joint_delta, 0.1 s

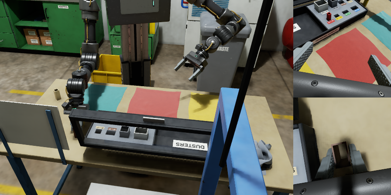R joints 14 6 12 87 -2 -77 7, 575 -400 49, 39 -13 -91, -30 -95 1, 29. L joints 30 53 -43 119 -48 -6 56, 457 167 219, 28 -77 -57, -94 -34 0, 110. Torso joints 937. Base. Camera 1502 -243 884, -79 16 -60, 20 98 0

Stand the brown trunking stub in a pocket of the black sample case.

R497500500502500506500496 B500500500
